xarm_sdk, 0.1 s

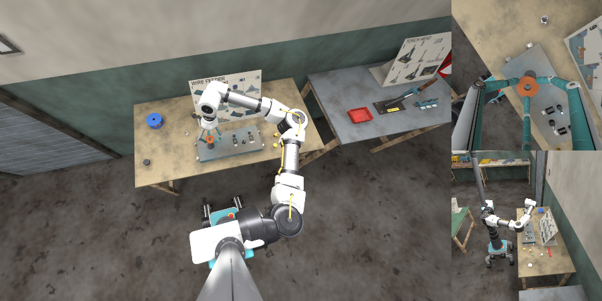R 518 -22 146, -6 11 -99, 45 -88 -12, 44, tips 0 -25 199, 25 15 199, -26 15 199. Base. Camera 120 -19 975, 35 -8 -93, -24 -97 0
arm.set_servo_cartesian([517.8, -21.5, 145.7, -172.9, 0.0, 27.2])
arm.set_gripper_position(212)
arm.move_thumb(0.0, -25.5, 199.1)
arm.move_index(24.8, 14.9, 199.2)
arm.move_middle(-25.9, 15.5, 199.5)
base.move(0.0, 0.0, 0.0)

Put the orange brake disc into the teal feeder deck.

arm.set_servo_cartesian([517.7, -21.8, 137.7, -171.6, -0.2, 27.2])
arm.set_gripper_position(140)
arm.move_thumb(0.0, -14.7, 196.7)
arm.move_index(9.1, 7.2, 195.2)
arm.move_middle(-9.7, 5.9, 194.8)
base.move(0.0, 0.1, 0.0)
